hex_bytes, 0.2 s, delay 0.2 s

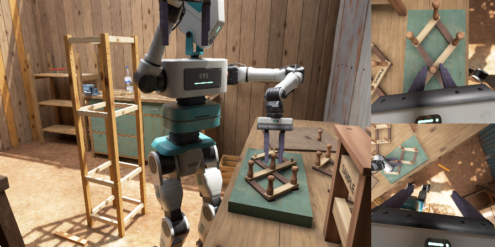R 1 -29 832, 0 100 0, -87 0 -50, 128. L 342 414 934, -6 94 -34, -98 0 17, 40. Base. Camera 515, 0 27 96, 100 1 0

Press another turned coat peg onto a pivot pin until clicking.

8008008008008008000006A76D168884A7DE728AFD800800800
